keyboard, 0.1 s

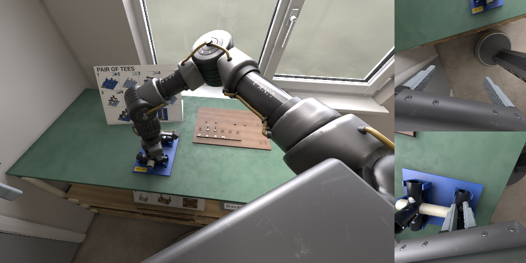R -161 576 341, 0 100 0, 31 0 -95, 15. L -420 320 135, 0 100 0, 82 0 -57, 110. Base. Camera 654, 0 77 63, 100 0 0

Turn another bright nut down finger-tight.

R> s1 e8 x6
